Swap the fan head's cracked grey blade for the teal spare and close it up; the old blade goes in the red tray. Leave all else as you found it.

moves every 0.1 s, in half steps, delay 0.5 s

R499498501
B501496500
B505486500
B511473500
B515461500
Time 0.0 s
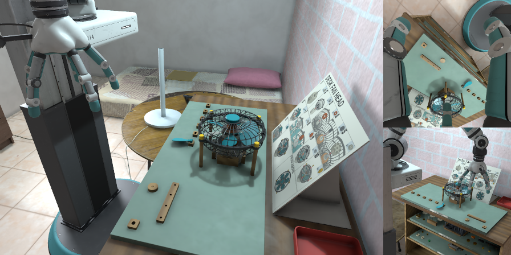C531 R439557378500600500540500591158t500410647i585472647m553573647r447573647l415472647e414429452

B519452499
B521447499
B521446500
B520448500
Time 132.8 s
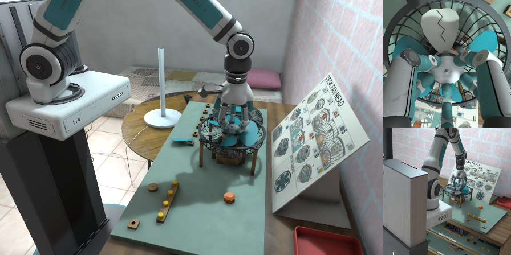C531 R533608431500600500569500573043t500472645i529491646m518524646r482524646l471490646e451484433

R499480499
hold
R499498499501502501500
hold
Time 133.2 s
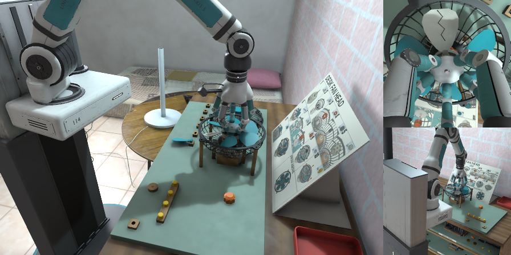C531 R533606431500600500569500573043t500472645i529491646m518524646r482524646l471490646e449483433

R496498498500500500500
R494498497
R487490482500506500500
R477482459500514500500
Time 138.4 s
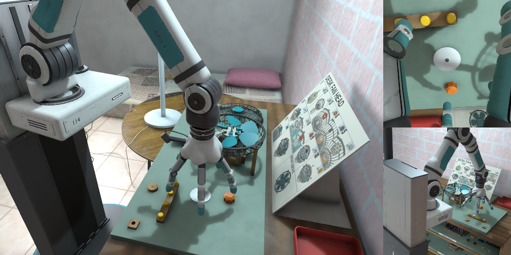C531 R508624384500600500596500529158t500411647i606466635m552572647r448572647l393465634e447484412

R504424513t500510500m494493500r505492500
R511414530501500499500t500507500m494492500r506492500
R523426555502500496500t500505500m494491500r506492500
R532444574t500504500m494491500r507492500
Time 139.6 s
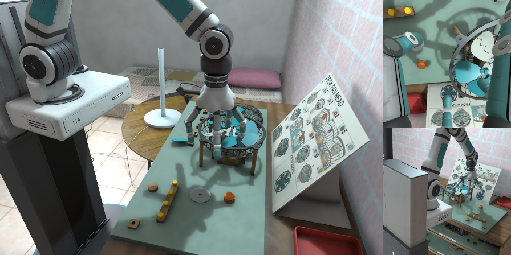C531 R520600412504600501596496528111t500434647i609465633m536550647r464550647l391464632e437476427

R498522504t500509500m493491491r507491491
Rt500510500m494491488r506491488
Rt500511496m494492490r506492490
Rt500511492m494492494r506492494
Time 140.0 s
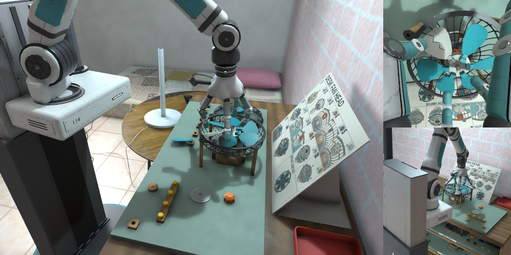C531 R527603428506600501596494528086t500443647i609465633m528538647r472539647l391464632e442479431

Rt500511489m494491498r506491498
Rt500510490m494491500r506491500
Rt500510493m493491500r507491500
Rt500509497m497496500r503496500
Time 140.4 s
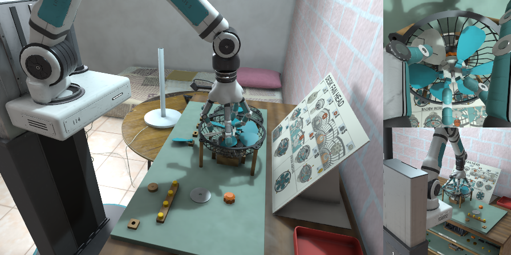C531 R527606429506600502596493528058t500455646i609465633m519526634r480527635l391464632e444480432

Rt500507499m497496499r504495499
Rt500506500m498498500
Rt500505500
Rt500506500m499499500
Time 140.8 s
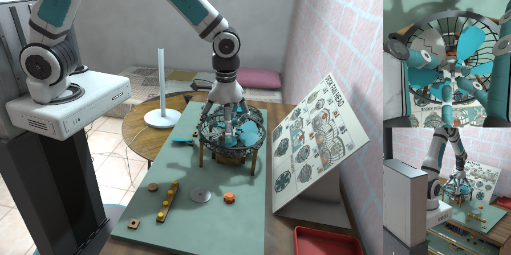C531 R527606429506600502596493528033t500469634i609465633m512517633r487517633l391464632e444480432

Rt500505500
Rt500505500
Rt500502498i504499497m498497498r501498499l497499497
Rt500501500i504499496m500499500r500500501
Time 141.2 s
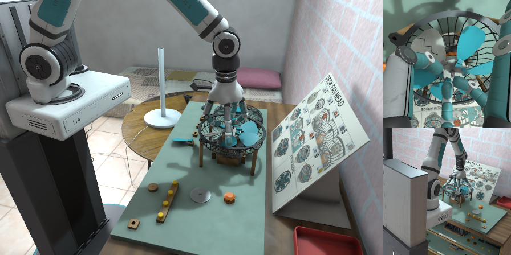C531 R527606429506600502596493528020t500478633i609465633m509513633r491512632l391464632e444480432

Rt500501500m501500500l496499496
Rm501501501r499501501
R497512497
R497528497
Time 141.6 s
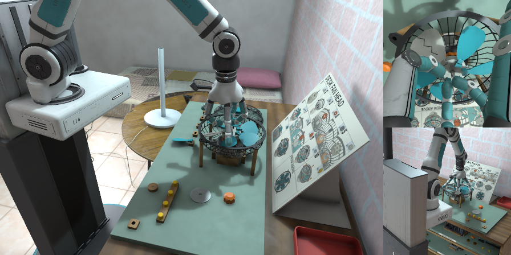C531 R527606429506600502596493528015t500483632i609465633m509512632r491512632l391464632e444480432

R499530499
R499522499
R497510500500502497500
R496502498
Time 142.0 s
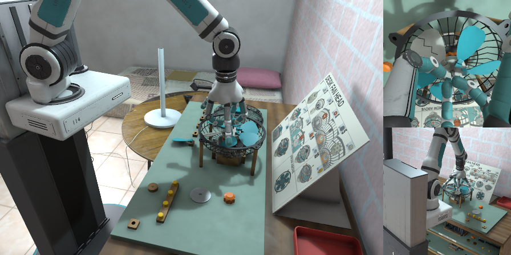C531 R527607429506600502596493528015t500484632i612464629m509512633r491512633l390465632e444480431

R496498498500500500500
hold
hold
Rm499499500r501499500l497499497
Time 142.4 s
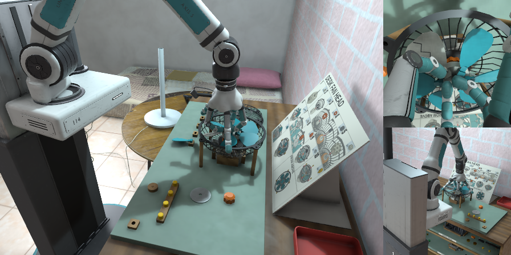C531 R528612429507600502596493528015t500484632i613464629m509512633r491512633l390465632e447482431

Rt500504500m497497500r503496500
Rt500505500m497496500
Rm497496500r503496500
Rt500505500m497495499r503495499
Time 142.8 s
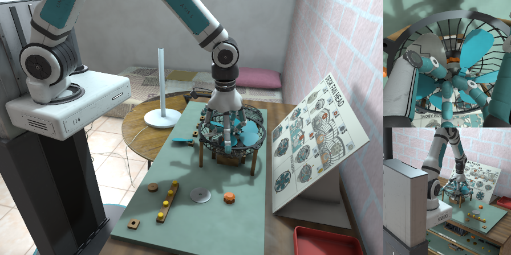C531 R527612429507600502596493528015t500484632i613464629m509512633r491512633l390465632e447482431

Rt500505500m499499499r501499499
Rt500500499m498499498r502499498
Rt500502497i498500502m497497497r503497497l498499498
Rt500503495i496501504m495495495r505495495l501500501
Rt500505496i494502505l504501504
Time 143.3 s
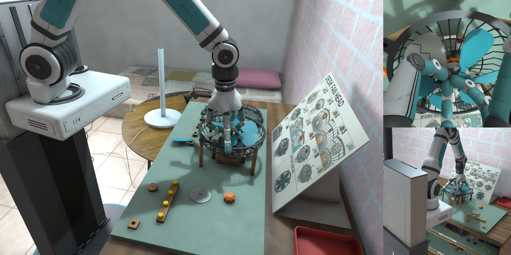C531 R528612429507600502596493528006t500489633i613464629m507509634r493508634l390465632e447482431

Ri494502505l506502505
Ri494502505l507502505
Rt500504497i494502505m496497497r503496497l506502504
Ri494502504l505501503
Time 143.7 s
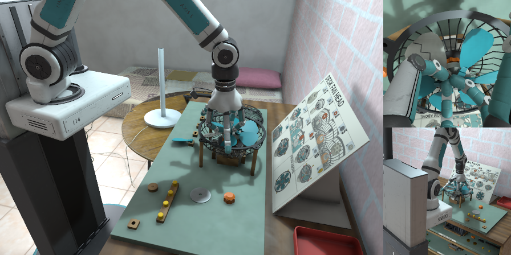C531 R528612429507600502596493528005t500489632i611464630m507508633r493508633l391465633e447482431

Ri494502504l506502504
Ri494502504l506502504
Ri494502504
Ri504499497r503497497l496499497
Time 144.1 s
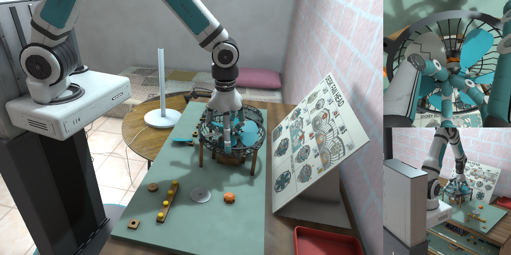C531 R528612429507600502596493528005t500489632i604466636m507508633r493508633l398467638e447482431

Ri505498496m497496497l495498496
Ri505498496l495498496
Ri505498496l495498496
Ri505498496l495498496
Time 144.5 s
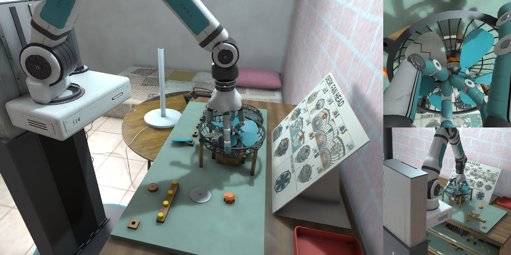C531 R527612429507600502596493528005t500490632i601467639m507509633r493508634l400468640e447482431

Ri504499496l495499496
Ri503499497l496499496
hold
hold
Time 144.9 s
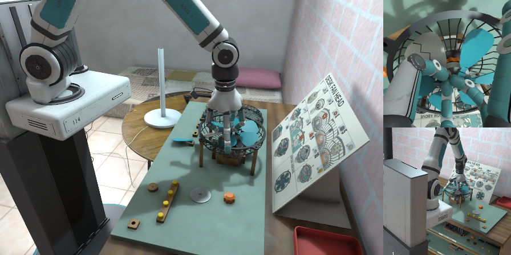C531 R527612429507600502596493528005t500490632i606465635m507509634r493508633l395466636e447482431

hold
R499498499498500504500
R500496500497500508500
R500494500498500510500
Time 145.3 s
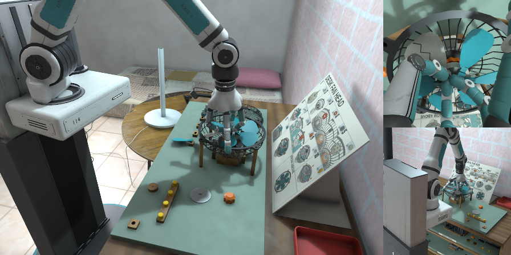C531 R527612429507600502596493528005t500490632i610464631m507509634r493508634l390464631e447482431

R499492499497500508500
R499490499498500504500
R499488501
R497482500
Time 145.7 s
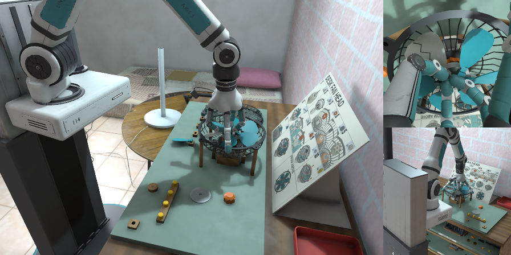C531 R528612429503600501596496528005t500490632i610464631m507509634r493508634l389464630e448482432

R497480500
R497478500
R499478499
R499484499
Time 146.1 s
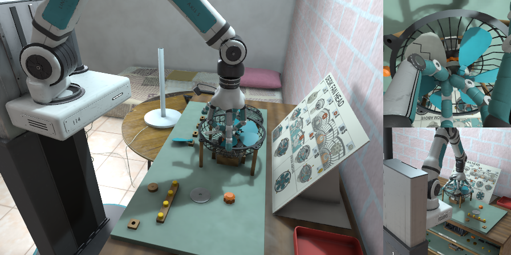C531 R528610429499600500596501528005t500490632i610464631m507509634r493508634l389464630e449483432

hold
hold
hold
R505484482499506499500
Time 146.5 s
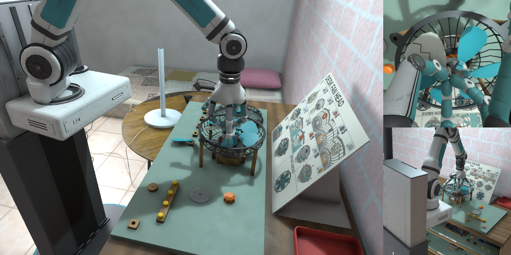C531 R528606429499600500596501528005t500490632i610464631m507509634r493508634l389464630e447481432

R513470461499514496500
R526464436496524493500
R536468414495532491500
R542470406495536488500
R542470406496538487500
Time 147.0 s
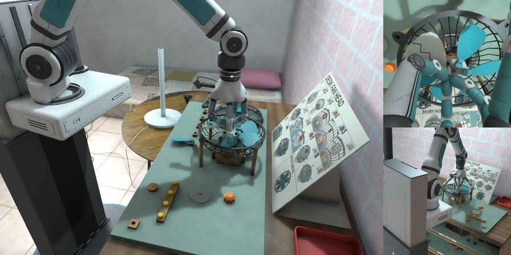C531 R528605428499600500596501527005t500490632i610464631m507509634r493508634l389464630e446481432

R542468406496536487500
R542468403496536487500
R542468403498536486500
R540468404498536486500
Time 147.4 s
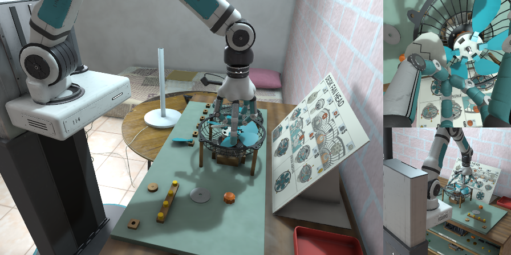C531 R535598413505600497600495507005t500490632i610464631m507509634r493508634l389464630e447482426

R540468404498536486500
R542470406501536486500
R542470406502536485500
R542468406501536483500
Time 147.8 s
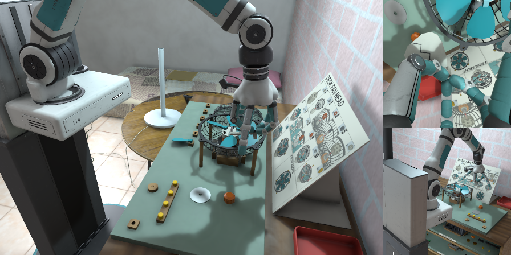C531 R546591392513599492597486479005t500490632i610464631m507509634r493508634l389464630e450485420

R540468404501536483500
R540470404502536485500
R540472404504534483500
R542476406502534482500
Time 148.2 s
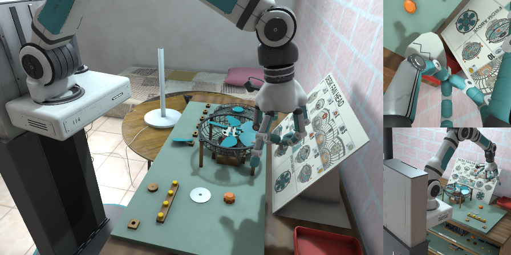C531 R556585370520597488585477453005t500490632i610464631m507509634r493508634l389464630e454490412

R540502410504532483500
R535534420504528483500
R521570446502520487500
R508594476500510494500
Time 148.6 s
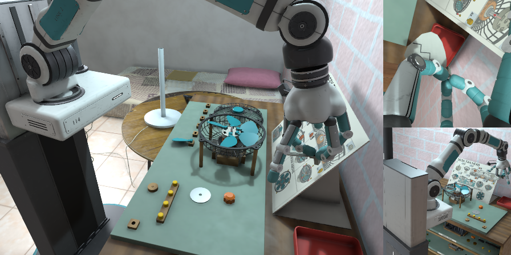C531 R567578346528594483563469429005t500490632i610464631m507509634r493508634l389464630e460499403

R502606493
R500608500
R497608503
R497600503
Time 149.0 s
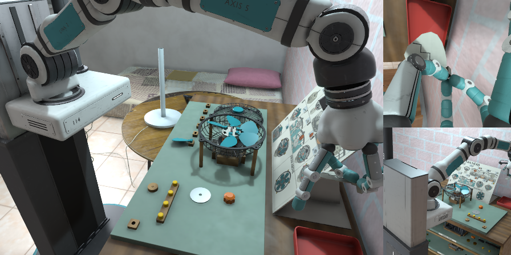C531 R574582330534592480544465417005t500490632i610464631m507509634r493508634l389464630e466513394

R496578501
R497552500
R497526500
hold
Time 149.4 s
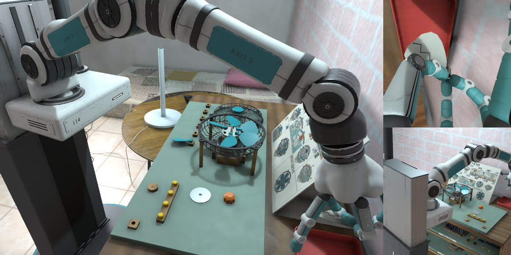C531 R575606328534592479542465416005t500490632i610464631m507509634r493508634l389464630e470521392

hold
hold
R496512498
R496530496
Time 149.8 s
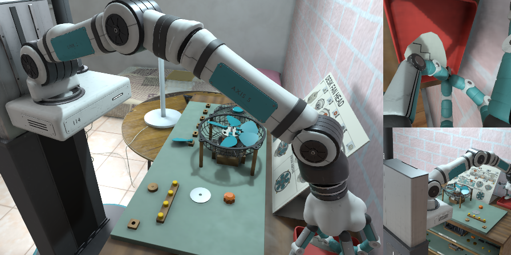C531 R575622328534591479542465416005t500490632i610464631m507509634r493508634l389464630e472527391

R496540496501502499500
R496538498
R494532500
R497520500
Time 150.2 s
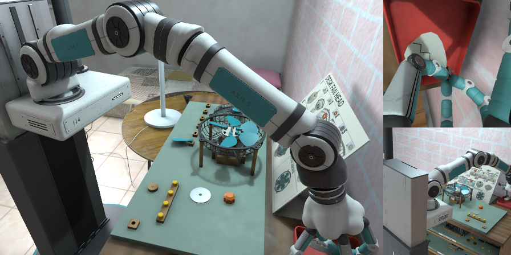C531 R575623328534591479542465416005t500490632i610464631m507509634r493508634l389464630e472528391

R497508500
hold
hold
hold
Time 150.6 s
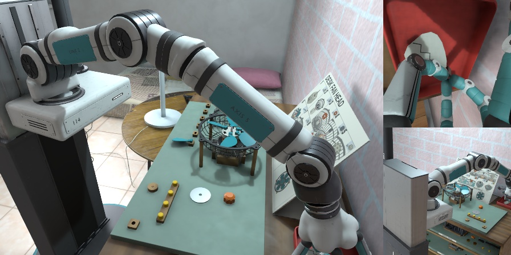C531 R575632328535591479541465416005t500490632i610464631m507509634r493508634l389464630e473532389

Rt500503498m498497498r502498498l501500501
Rt500501499m499499499r501499499
Rt500499500m500501500r500501500l500500499
Rl500500499
Rt500498500m501501500r499501500l499500499
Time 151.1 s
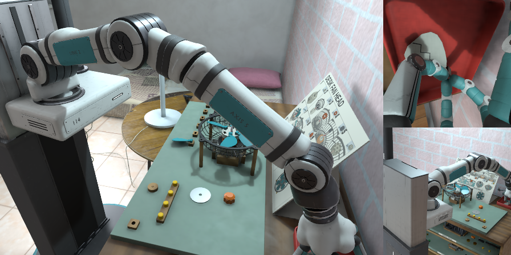C531 R575633328535591479541465416005t500490632i610464631m507509634r493508634l389464630e473533389

Rt500496500i501500499m502503499r498504499l499500500
Rt500493500i502500499m504506499r496506499l498499499
Rl498499499
Ri501500499
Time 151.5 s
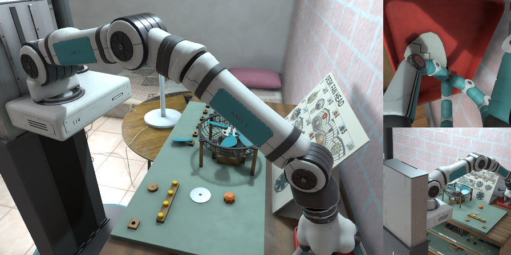C531 R575633328535591479541465416007t500489632i610464631m507509634r493509634l390464631e473533389

Rr499502500
hold
hold
R497472500m499500500
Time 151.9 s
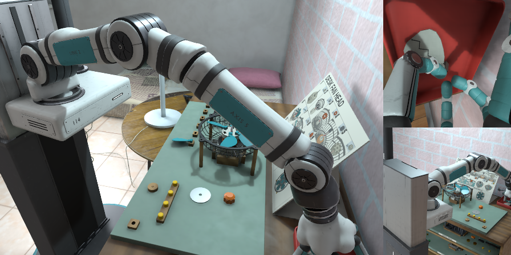C531 R575633328535591479541465416018t500483632i613464629m510513633r490513633l388463629e473533389

R497440500t500505497i498500502m496496497r503496497l502501502
R499412501t500501500i501500500m499499500r501499500l500501500
R499396501t500503498i500500501m498497498r502497498l501500501
R499388499t500509494i496501504m495492494r505493494l504501504
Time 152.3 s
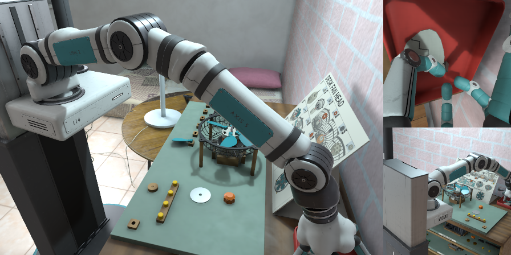C531 R575633328535591479541465416022t500482632i612464629m511515633r489515633l387463629e473533389

R499388499t500500501i499500500m500499500r500500501l499500499
R497386500t500504498i499500501m497496498r503497498l502501502
R497386503t500495505i503499497m502504504r498503504l498499498
R489390512499498501500l496499496
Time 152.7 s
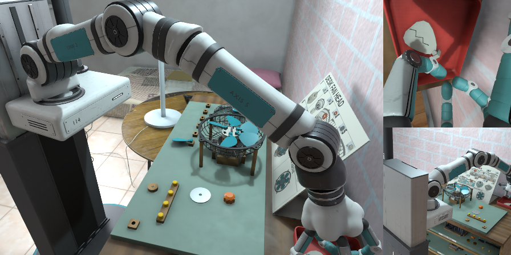C531 R575616328535591479541465416017t500484631i613463629m509513632r490513632l388464630e471523391

R480402529500496503500t500496503l497499497
R462434556500492506500i503499497
R445472576500490506500l498499498
R438500586500488506500l497499497
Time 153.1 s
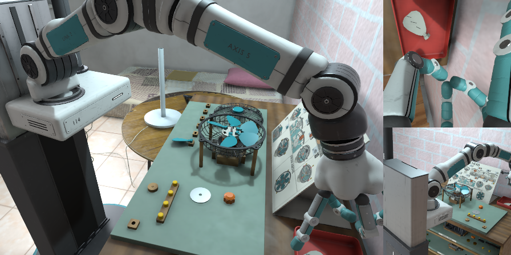C531 R574591328535591479541465416008t500488630i610464632m507509630r492510630l390464632e467514393

R437520589498486507500
R439528587500486508500l499500499
R440528589501488507500l499499498
R437526589501488507500l498499498
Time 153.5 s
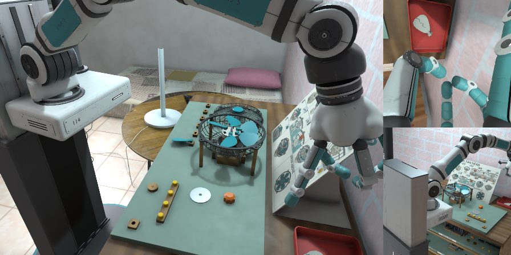C531 R567577339533592480546465418015t500484633i611464631m509513633r491512632l389464631e459499401

R437526589501486507500
R438526586501486507500
R438528586501488507500l499500499
R439528588501488507500
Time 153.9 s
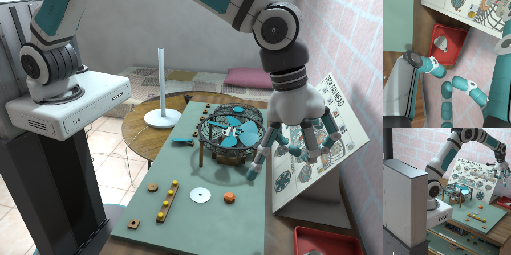C531 R554582359531593482556467424015t500484633i611464631m509513633r491512632l389464631e448486411

R439526588501486507500
R437526589503486506500
R439526588503486506500
R438526586501486507500
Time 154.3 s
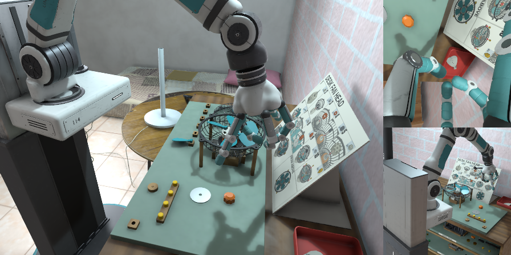C531 R540588379528595485565470430015t500484633i611464631m509513633r491512632l387463629e439479419

R438528586501488507500
R439528588503488506500
R439526587503486506500
R438526586503486506500
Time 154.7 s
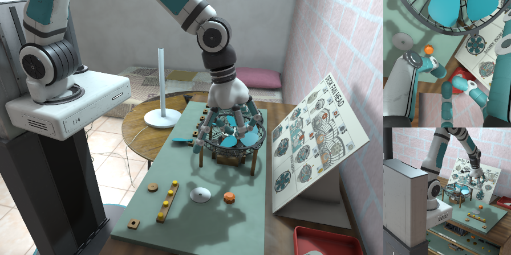C531 R527595399525596488573473438015t500484633i611464631m509513633r491512632l387463629e431474426

R438526586503486506500
R439526588503486506500
R439530587503486506500
R445538579504488504500
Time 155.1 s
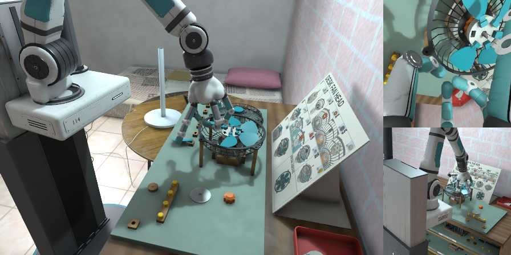C531 R513601419521597491580477445015t500484633i611464631m509513633r491512632l387463629e425472432

R454550566503490503500
R481564536501494501500
R505572509
R517564495
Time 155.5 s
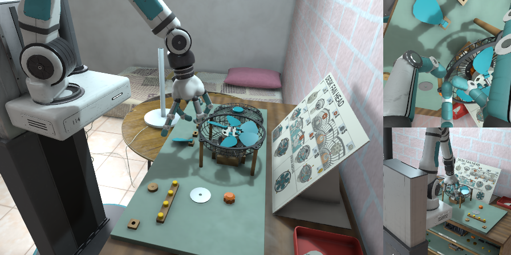C531 R500608439518598493587481454015t500484633i611464631m509513633r491512632l387463629e420471436

R517546492
R509524495
hold
hold
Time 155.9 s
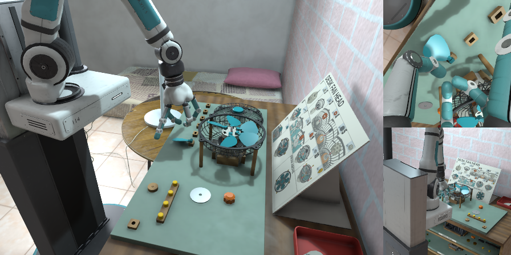C531 R495622448517598495589482458015t500484633i611464631m509513633r491512632l387463629e431474440

hold
R509512495501498501500
R517524492
R515524492
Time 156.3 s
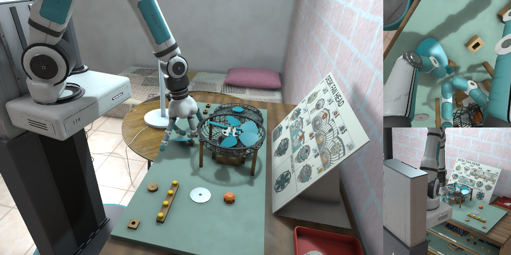C531 R498628447517598495589483458015t500484633i611464631m509513633r491512632l387463629e439477441

R506516497
R499508499
R499502499
hold
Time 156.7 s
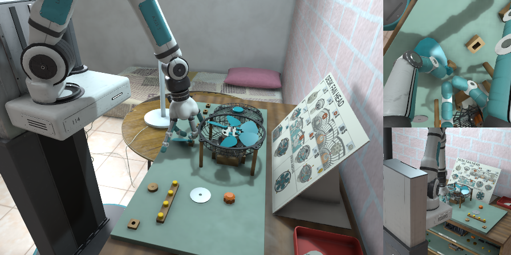C531 R500631446516599496589484458015t500484633i611464631m509513633r491512632l387463629e442479441

Rt500498502
Rt500500502m499498500r501499500
Rt500503502m497496500r503496500
Rm497496500
